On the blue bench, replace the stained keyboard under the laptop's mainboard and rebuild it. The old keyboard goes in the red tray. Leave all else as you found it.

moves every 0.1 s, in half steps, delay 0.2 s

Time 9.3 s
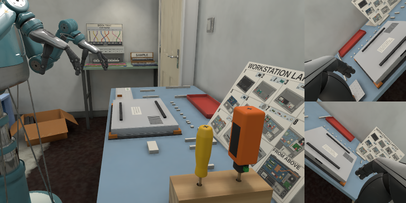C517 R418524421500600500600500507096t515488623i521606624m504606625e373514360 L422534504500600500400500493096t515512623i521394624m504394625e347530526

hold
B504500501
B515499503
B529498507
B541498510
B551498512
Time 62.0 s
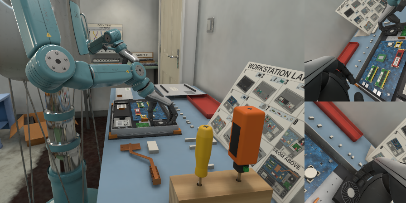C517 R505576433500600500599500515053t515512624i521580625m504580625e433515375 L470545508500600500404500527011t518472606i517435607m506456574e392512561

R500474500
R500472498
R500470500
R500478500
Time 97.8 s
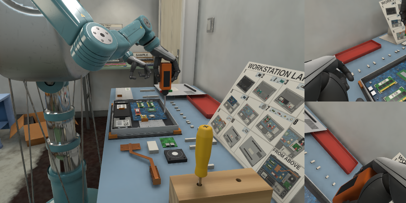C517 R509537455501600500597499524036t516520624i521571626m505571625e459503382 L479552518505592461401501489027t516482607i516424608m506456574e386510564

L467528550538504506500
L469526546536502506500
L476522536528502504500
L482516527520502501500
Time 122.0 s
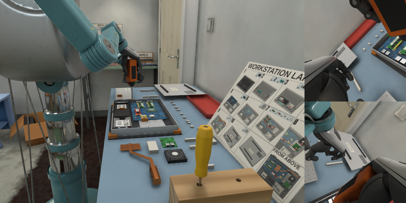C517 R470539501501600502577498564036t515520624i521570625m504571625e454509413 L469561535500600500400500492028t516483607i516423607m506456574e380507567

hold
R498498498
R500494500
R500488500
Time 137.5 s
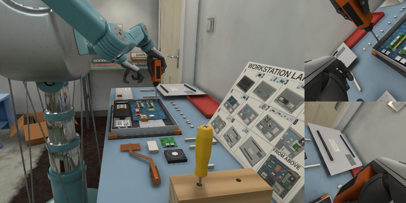C517 R501540506502600502580497560036t515520624i521570625m505571625e463501419 L469561535500600500400500492028t516483607i516423607m506456574e380507567

hold
hold
hold
hold
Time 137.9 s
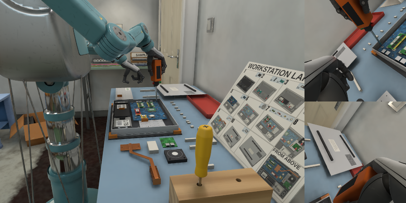C517 R501539506502600502580497560036t515520624i521570625m505571625e463501419 L469561535500600500400500492028t516483607i516423607m506456574e380507567

Rt503529492
hold
hold
hold
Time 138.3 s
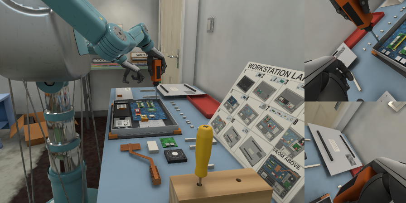C517 R501539506502600502580497560036t515520624i521570625m505571625e463501419 L469561535500600500400500492028t516483607i516423607m506456574e380507567

hold
hold
hold
hold
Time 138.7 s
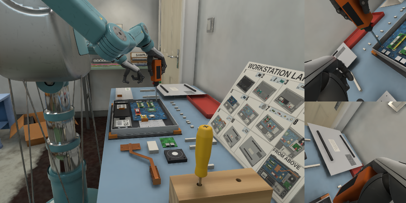C517 R501539506502600502580497560036t515520624i521570625m505571625e463501419 L469561535500600500400500492028t516483607i516423607m506456574e380507567

hold
hold
hold
hold
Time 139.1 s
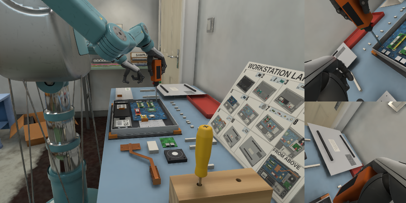C517 R501539506502600502580497560036t515520624i521570625m505571625e463501419 L469561535500600500400500492028t516483607i516423607m506456574e380507567

hold
R498508496
R498500496
hold
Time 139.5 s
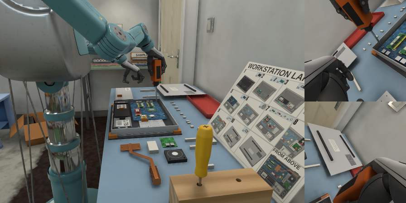C517 R501539506502600502580497560036t515520624i521570625m505571625e463501419 L469561535500600500400500492028t516483607i516423607m506456574e380507567

R500500498
R500498500
R500494500
R500492500
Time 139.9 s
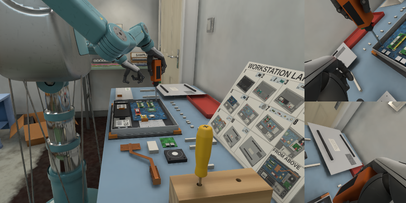C517 R500539505501600502580498560036t516520624i521570625m505571625e463501419 L469561535500600500400500492028t516483607i516423607m506456574e380507567

R500490500
R500488500
R500484500
hold
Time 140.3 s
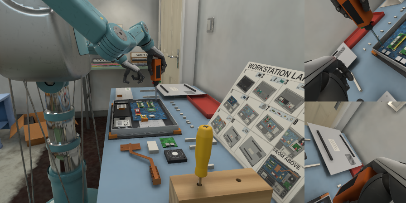C517 R500538505501600502580498560036t516520624i521570625m505571625e463501419 L469561535500600500400500492028t516483607i516423607m506456574e380507567

hold
hold
R500504500
R500510502500498498500
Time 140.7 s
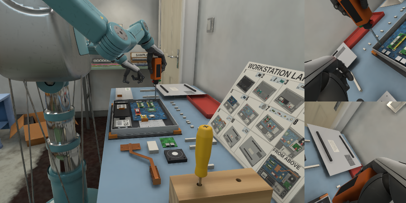C517 R500537505501600502580498560036t516520624i521570625m505571625e463500419 L469561535500600500400500492028t516483607i516423607m506456574e380507567

R500514502
R500512500498500498500
R498514498498500498500
R498514500
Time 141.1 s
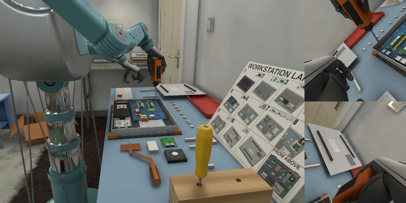C517 R501539506502600502579497561036t516520624i521570625m505571625e463501419 L469561535500600500400500492028t516483607i516423607m506456574e380507567

R500514498
R500514498
hold
hold
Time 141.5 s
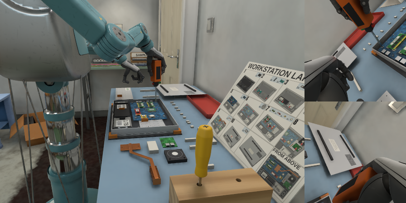C517 R500540506503600502579496561036t516519624i520570625m505570625e462501419 L469561535500600500400500492028t516483607i516423607m506456574e380507567

hold
hold
hold
hold
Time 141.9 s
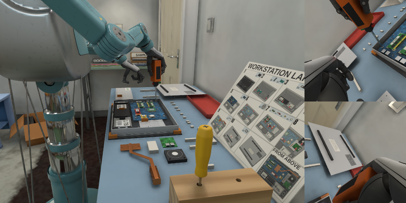C517 R500540506503600502579496561036t516519624i520570625m505570625e462501419 L469561535500600500400500492028t516483607i516423607m506456574e380507567

hold
hold
hold
hold
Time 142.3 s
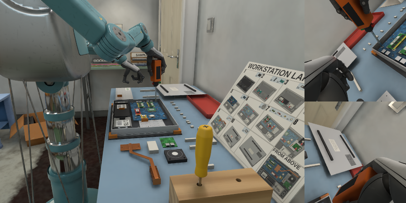C517 R500540506503600502579496561036t516519624i520570625m505570625e462501419 L469561535500600500400500492028t516483607i516423607m506456574e380507567

hold
hold
hold
hold
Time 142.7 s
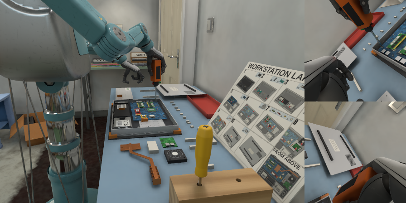C517 R500540506503600502579496561036t516519624i520570625m505570625e462501419 L469561535500600500400500492028t516483607i516423607m506456574e380507567

hold
hold
hold
hold
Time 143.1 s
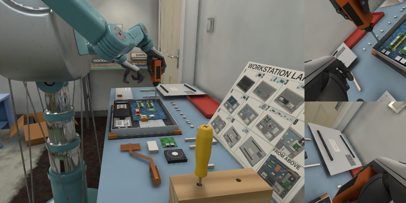C517 R500539506503600502579496561036t516520624i520570625m505570625e462501419 L469561535500600500400500492028t516483607i516423607m506456574e380507567

hold
R500508496
R500502496
R502502496
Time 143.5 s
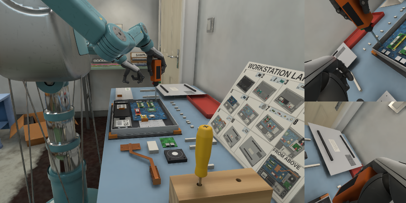C517 R500539506503600502579496561036t516520624i520570625m505570625e462501419 L469561535500600500400500492028t516483607i516423607m506456574e380507567

hold
R500500498
R500498500
R500494500e506494496
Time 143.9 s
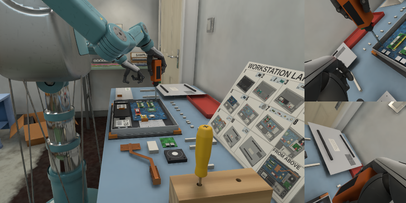C517 R501539506503600501579497561036t516519624i520570625m505570625e463501419 L469561535500600500400500492028t516483607i516423607m506456574e380507567

R500492500
R500486500
R500484502
R500488502
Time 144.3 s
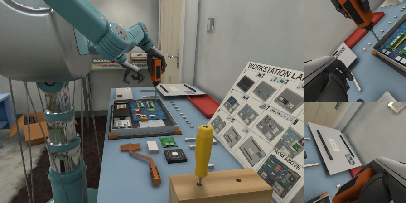C517 R500538505503600501579497561036t516519624i520570625m505571625e463500419 L469561535500600500400500492028t516483607i516423607m506456574e380507567

hold
hold
R500504500500500502500
R500510500
R500512500
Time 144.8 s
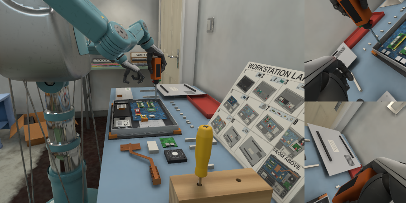C517 R500537506503600501579497561036t516519624i520570625m505571625e464500419 L469561535500600500400500492028t516483607i516423607m506456574e380507567

R500512502
R500514500
R498516500
R500518498
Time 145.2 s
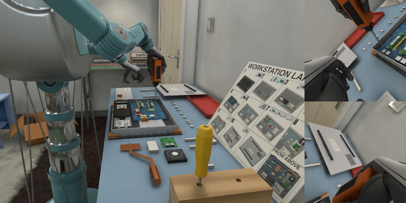C517 R501539506502600501579498561036t516519624i520570625m505571625e463500419 L469561535500600500400500492028t516483607i516423607m506456574e380507567

hold
R500516496
hold
hold
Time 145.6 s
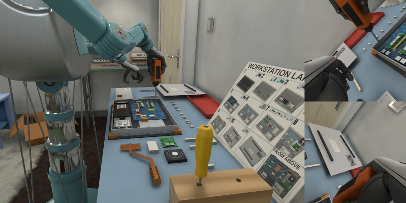C517 R501539506503600502579497561036t516519624i520570625m505570625e463500420 L469561535500600500400500492028t516483607i516423607m506456574e380507567

hold
hold
hold
hold
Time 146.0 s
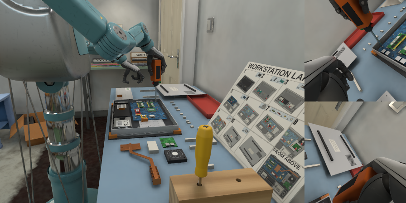C517 R500539506503600502579497561036t516520624i520570625m505570625e463500420 L469561535500600500400500492028t516483607i516423607m506456574e380507567

hold
hold
hold
hold
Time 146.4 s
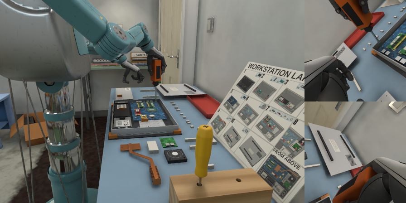C517 R500539506503600502579497561036t516519624i520570625m505570625e463500420 L469561535500600500400500492028t516483607i516423607m506456574e380507567

hold
hold
hold
hold
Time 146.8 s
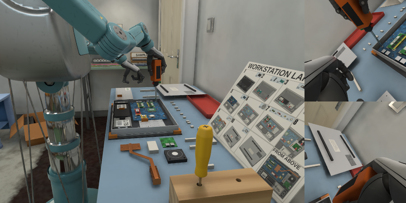C517 R500539506503600502579497561036t516519624i520570625m505570625e463500420 L469561535500600500400500492028t516483607i516423607m506456574e380507567

hold
hold
hold
hold
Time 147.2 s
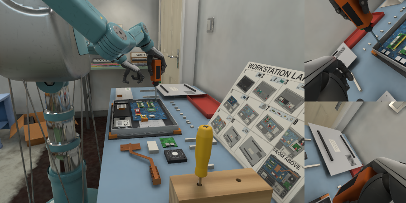C517 R500539506503600502579497561036t516519624i520570625m505570625e463500420 L469561535500600500400500492028t516483607i516423607m506456574e380507567

hold
R500508496
R500502496
R500500496
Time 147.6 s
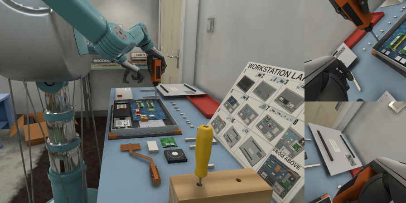C517 R500539506503600502579497561036t516519624i520570625m505570625e463500420 L469561535500600500400500492028t516483607i516423607m506456574e380507567

hold
R500498498
R500496500
R500494500t501529492m499491498
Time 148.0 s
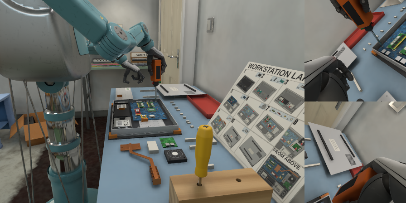C517 R501539506502600501579498561036t516519624i520570625m505570625e463500419 L469561535500600500400500492028t516483607i516423607m506456574e380507567

R500490502
R502486500
R502486500
R502490500
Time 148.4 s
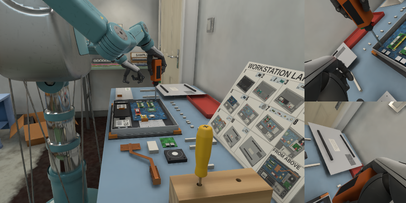C517 R501538506502600501579498561036t515520624i520570625m504571626e463500419 L469561535500600500400500492028t516483607i516423607m506456574e380507567

hold
hold
hold
R500504500
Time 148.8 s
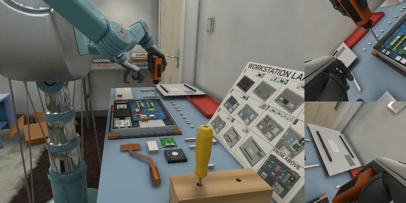C517 R501537506502600501579498561036t515520624i520570625m504571626e464500419 L469561535500600500400500492028t516483607i516423607m506456574e380507567

R500510498498502500500
R500514498
R500512500
R500514502
R498518500
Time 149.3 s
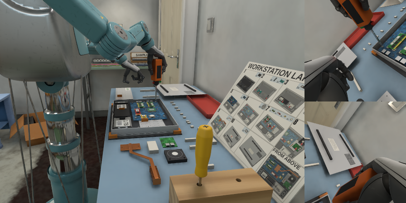C517 R501538505502600500580498560036t515520624i520570625m504571626e463500420 L469561535500600500400500492028t516483607i516423607m506456574e380507567

R498518498498500500500
hold
hold
hold
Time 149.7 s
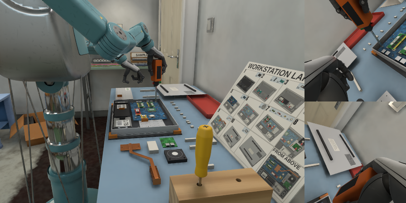C517 R501539506503600501580497560036t515520624i520570625m504571626e463500420 L469561535500600500400500492028t516483607i516423607m506456574e380507567

hold
hold
hold
hold
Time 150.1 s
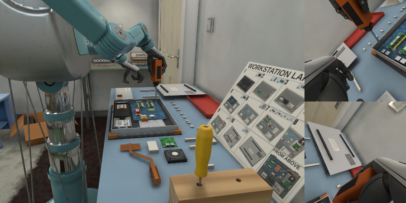C517 R501539506503600500580497560036t515520624i520570625m504571625e463500420 L469561535500600500400500492028t516483607i516423607m506456574e380507567

hold
hold
hold
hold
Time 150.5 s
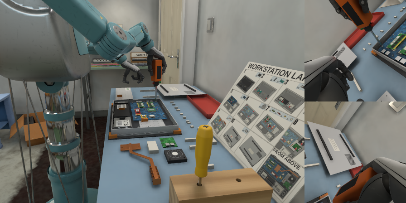C517 R501539506503600500580497560036t515520624i520570625m504571625e463500420 L469561535500600500400500492028t516483607i516423607m506456574e380507567

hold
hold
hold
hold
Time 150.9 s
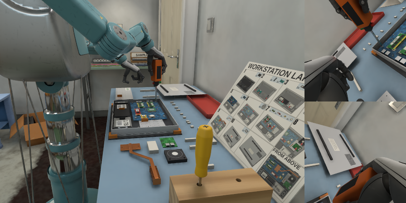C517 R501539506503600500580497560036t515520624i520570625m504571625e463500420 L469561535500600500400500492028t516483607i516423607m506456574e380507567

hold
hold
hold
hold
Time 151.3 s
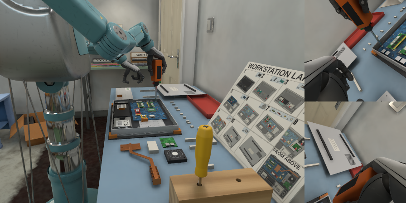C517 R501539506503600500580497560036t515520624i520570625m504571625e463500420 L469561535500600500400500492028t516483607i516423607m506456574e380507567

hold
R500508494
R500500494
R500500496
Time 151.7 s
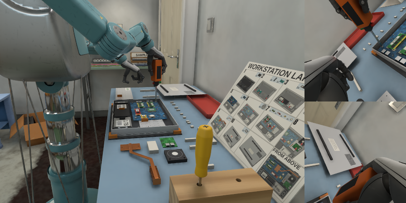C517 R501539506503600500580497560036t515520624i520570625m504571625e463500420 L469561535500600500400500492028t516483607i516423607m506456574e380507567

Rm500490496
R500496500
R500492500
R500486500
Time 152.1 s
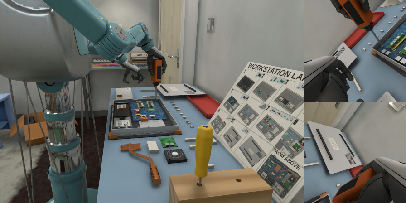C517 R501539505503600500580498560036t515520624i520570625m504571626e463500420 L469561535500600500400500492028t516483607i516423607m506456574e380507567

R500484500
R500488500
hold
hold
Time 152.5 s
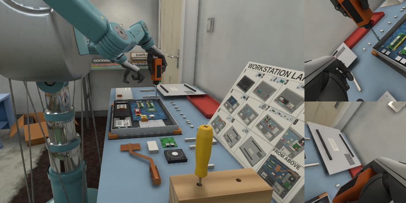C517 R501537505503600500580498560036t515519624i520570625m504571625e463500420 L469561535500600500400500492028t516483607i516423607m506456574e380507567

hold
R500478496
R503460488502500502500e515488487
R500460462502502502500e516494465
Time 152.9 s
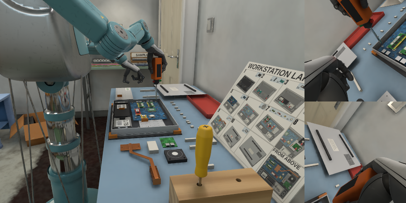C517 R501536505502600500580498560036t515519624i520570625m504571625e464500420 L469561535500600500400500492028t516483607i516423607m506456574e380507567

R494474435502504502500e508506440
R490486413500506502500
R488492405500506500500
R488496401500506500500
